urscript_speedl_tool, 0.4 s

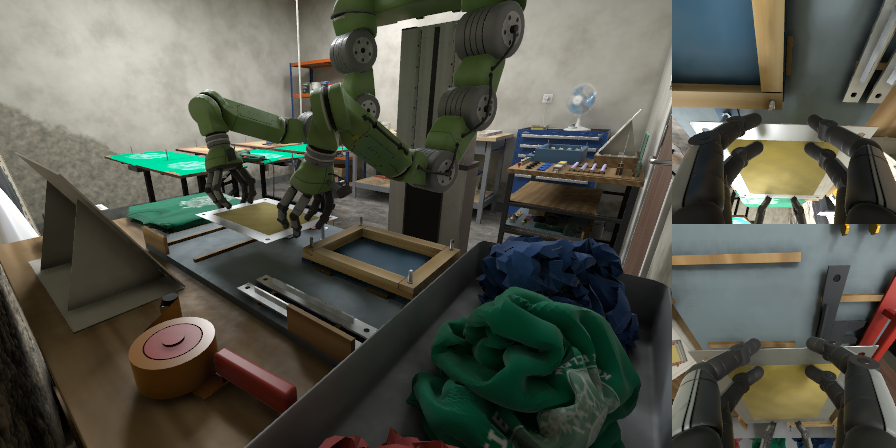R -272 238 850, 24 95 -21, 65 1 76, 50, tips 18 -33 146, 18 33 147, -18 33 147, -18 -33 147. L -74 239 680, -26 94 22, -65 -1 -76, 50, tips 18 33 147, 18 -33 147, -18 -32 146, -18 33 146. Base. Camera 356, 0 33 94, 100 1 0

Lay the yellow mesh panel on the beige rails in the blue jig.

speedl(in_tool([-0.200, 0.090, 0.073, 0.00, 0.00, 0.00]), a=5) # right
rq_move(152) # right
set_thumb([-0.002, -0.001, 0.002]) # right
set_index([0.000, 0.000, 0.000]) # right
set_middle([0.000, 0.000, 0.000]) # right
set_ring([0.000, 0.000, 0.000]) # right
speedl(in_tool([0.199, -0.090, -0.073, 0.00, 0.00, 0.00]), a=5) # left
rq_move(147) # left
set_thumb([0.000, 0.000, 0.000]) # left
set_index([0.000, 0.000, 0.000]) # left
set_middle([0.000, 0.000, 0.000]) # left
set_ring([0.000, 0.000, 0.000]) # left
set_base([0.000, 0.000, 0.000])
